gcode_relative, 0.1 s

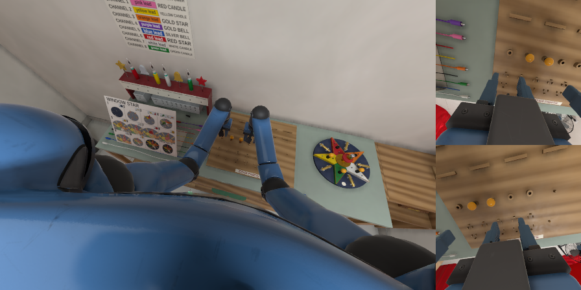R 540 -45 133, 0 1 -100, 0 -100 -1, 42. L 540 118 132, 0 0 -100, 0 -100 0, 42. Base. Camera 91 17 881, 44 12 -89, 27 -96 0

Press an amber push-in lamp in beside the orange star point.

T1 G91 G1 X5.8 Y7.6 Z-8.6
T2 G91 G1 X4.1 Y10.8 Z-7.1
